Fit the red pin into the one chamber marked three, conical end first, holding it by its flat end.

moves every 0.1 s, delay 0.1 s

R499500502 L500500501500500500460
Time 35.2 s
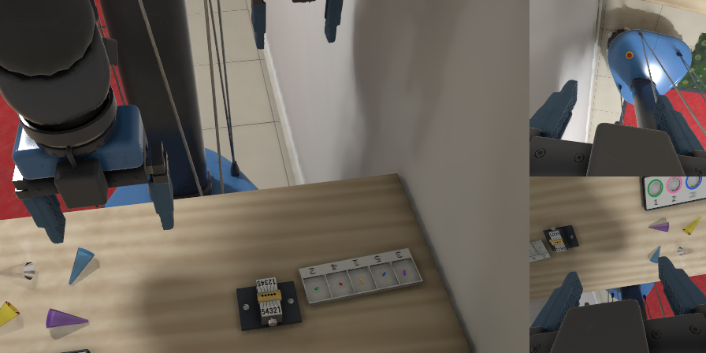C550 R461611322500600500401500486094e418579388 L510620410500600500401500485094e483577488

L502505495499498500460
L505510481498495500460
L509515466496491499460
L512519453495488499460
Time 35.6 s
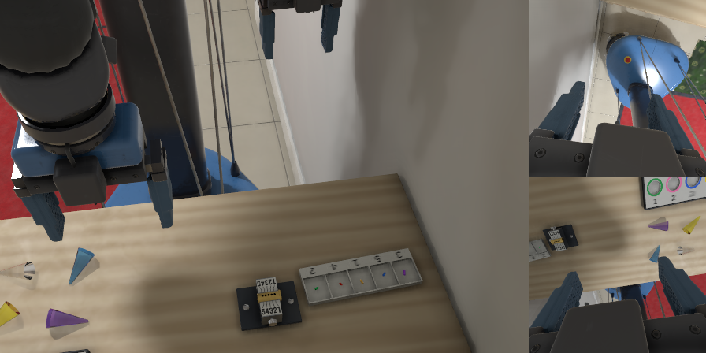C550 R461611323500600500401500486094e418579389 L511623404501600498402500480070e484579485

L513521447495486499460
L513521446494485498460
L513521447494485497500
L513521447495486498500
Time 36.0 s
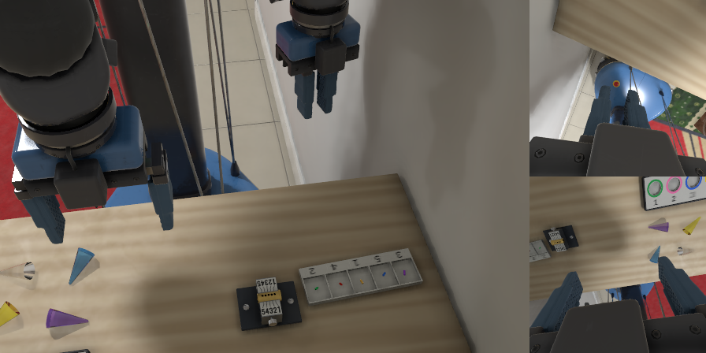C550 R461612322500600500401500486094e418579388 L517632380504600491409500459012e492587468

L513520447497486499500
L513520448498486499500
L513521448499486499500
L513522448499486500500
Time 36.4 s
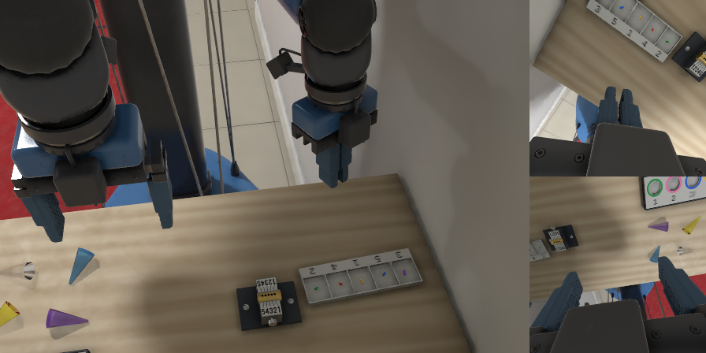C550 R461611322500600500401500486094e418579389 L523642354509599490421501438007e499591441

L511519452499487500500
L509516459499489500500
L507512470499492500500
L506509480500494500500
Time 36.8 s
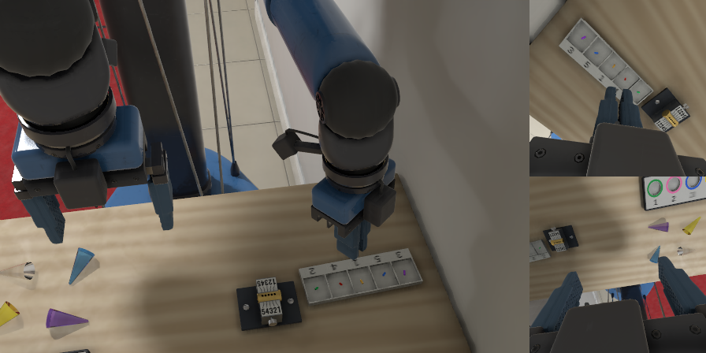C550 R461612322500600500401500486094e418579389 L527649335510599491433500426007e503589423

L503505490
L501502497
hold
hold
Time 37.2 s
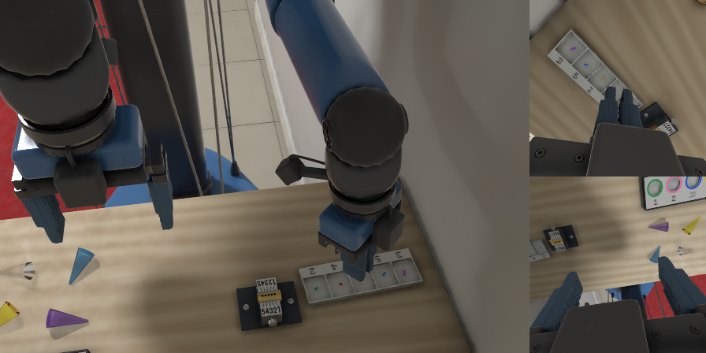C550 R461611322500600500401500486094e418579389 L528651332510599491435500424007e504588419

hold
hold
L500501503
hold
hold
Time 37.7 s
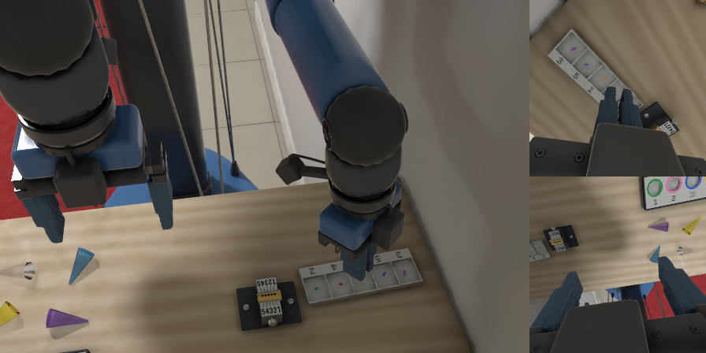C550 R461611322500600500401500486094e418579389 L528651332510599491435500424007e504588419

L499501502499499499500
L499505503495500494500
L498509503491500489500
L498512504486500483500
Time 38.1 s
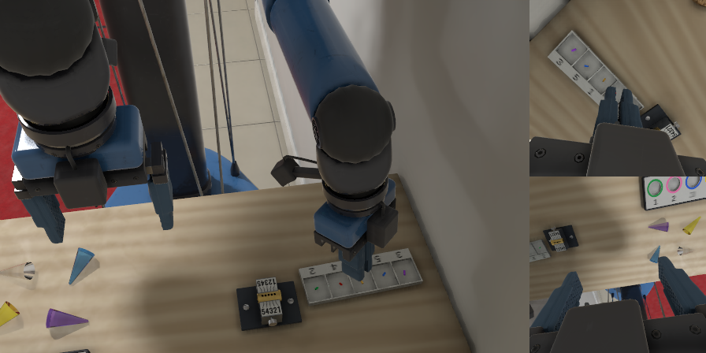C550 R461612322500600500401500486094e418579388 L528652332516598487435500424007e503589422

L497513504481501479500
L497512505480502477500
L497510504480501477500
L497507503481501480500
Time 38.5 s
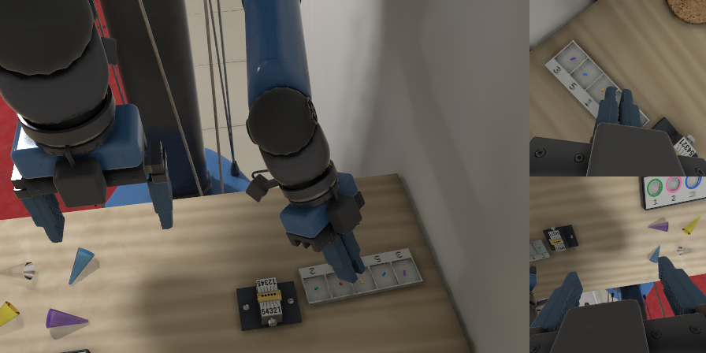C550 R461611322500600500401500486094e418579388 L527657334544581462434501425007e499591436

L497505502484502483500
L498504502489501488500
L498502502493501492500
L499500501496501496500
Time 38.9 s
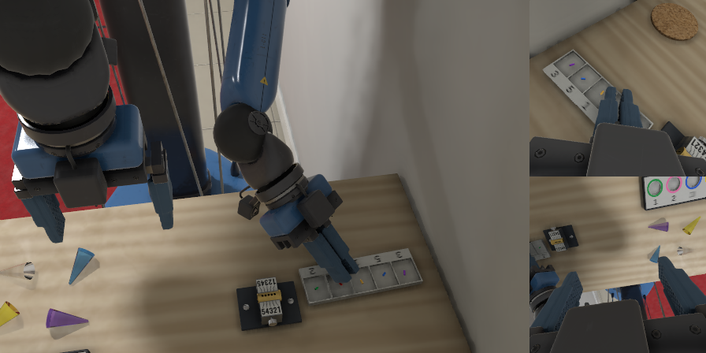C550 R461611322500600500401500486094e418579388 L526659334560559446433500426007e499591442

hold
L500501502
hold
hold
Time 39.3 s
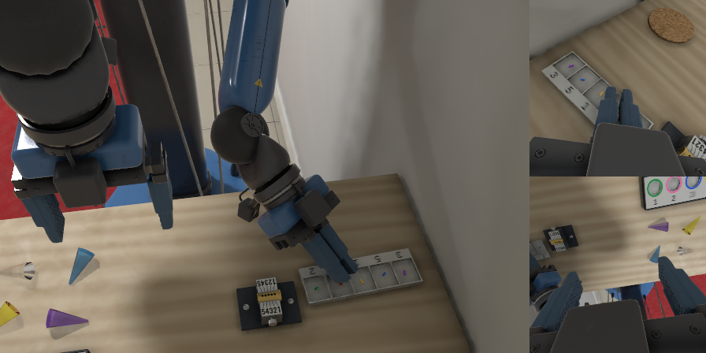C550 R461611322500600500401500486094e418579388 L526659334560558445432500426007e499591442

L499505500
L499509499
L500509500
L500507501
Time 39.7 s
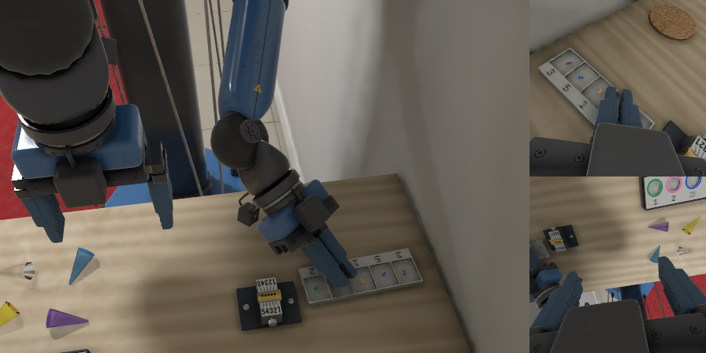C550 R461611322500600500401500486094e418579389 L526662333560558445432500426007e499591440

L500504501
L500502501
hold
hold
L499501502500500500497
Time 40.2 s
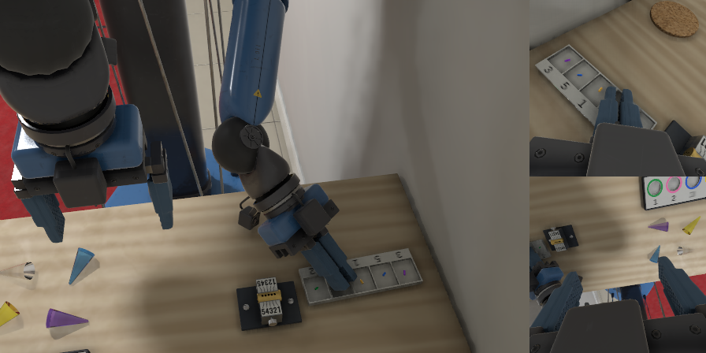C550 R461611322500600500401500486094e418579389 L526663333560557445432500426007e499591440

hold
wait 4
L500501501
hold
hold
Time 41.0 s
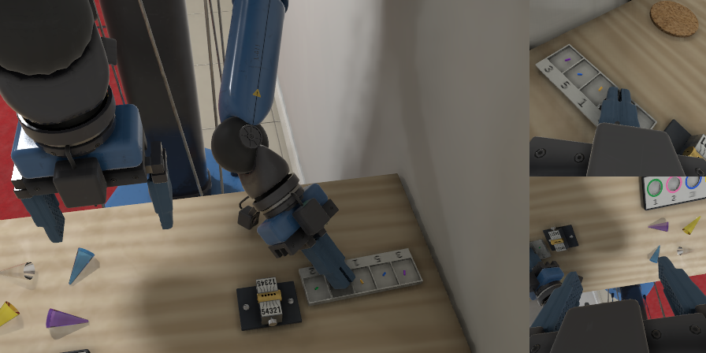C550 R461611322500600500401500486094e418579388 L526663333560557445432500426002e499591440

hold
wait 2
L500494501504501504500
L499488500508503509500
L496485498513507513500
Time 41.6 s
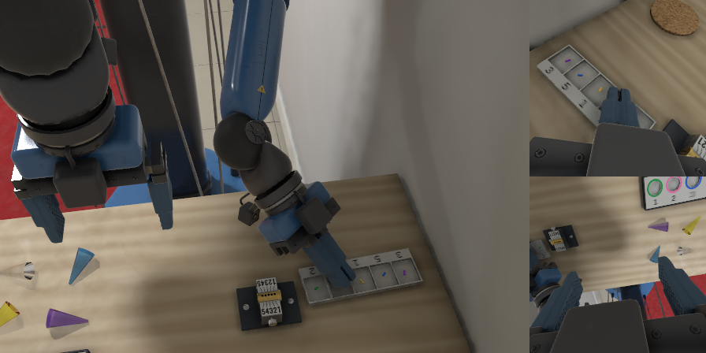C550 R461611322500600500401500486094e418579389 L526661333557562447432500427002e499591441

L492485497517511516500
L488486495520514517500
L484489493523516518500
L480492491525517518500
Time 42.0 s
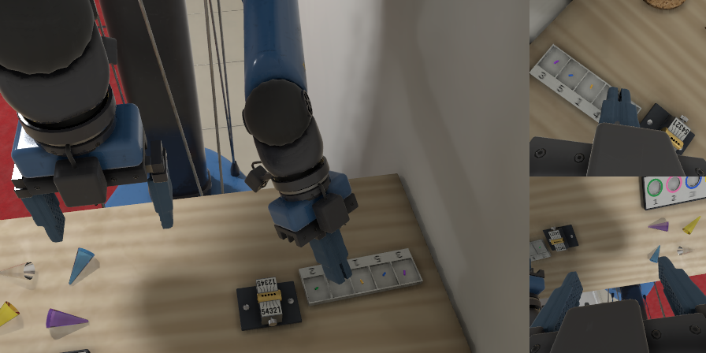C550 R461611322500600500401500486094e418579388 L521655331527589462418501443002e499591436

L477495491527517516500
L475499492528516514500
L474502492529516513500
L474503493526516510500
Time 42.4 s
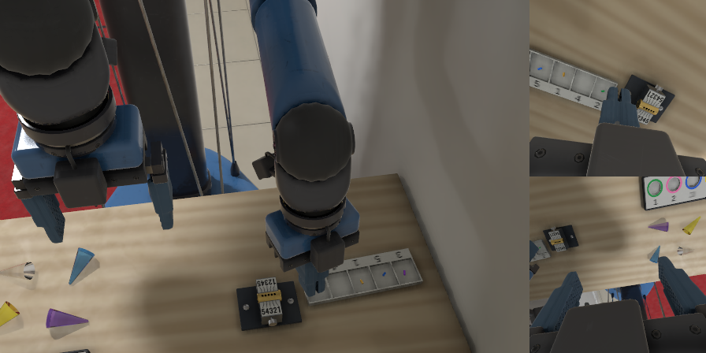C550 R461611322500600500401500486094e418579389 L512654327503600493407500462002e501588418

L475502494518514506500
L478503497510512502500
L483503499504509500500
L490502500501505500500
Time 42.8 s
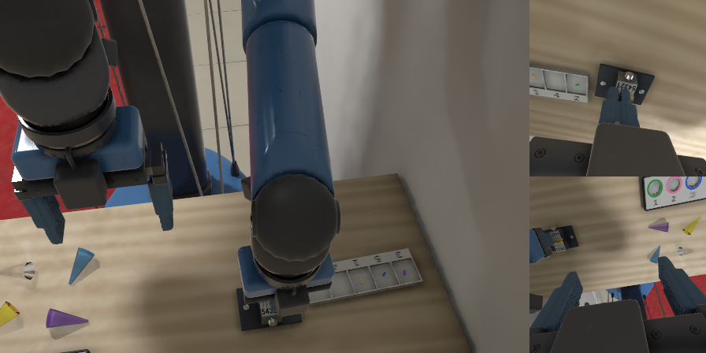C550 R461612322500600500401500486094e418579389 L501656324497598518401501483002e500579396

hold
hold
hold
hold
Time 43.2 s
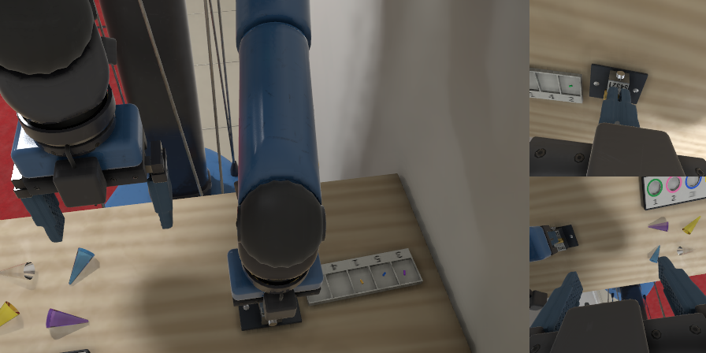C550 R461611322500600500401500486094e418579389 L500656324498598518401500485002e500578395

hold
hold
L500499502
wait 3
L499502504
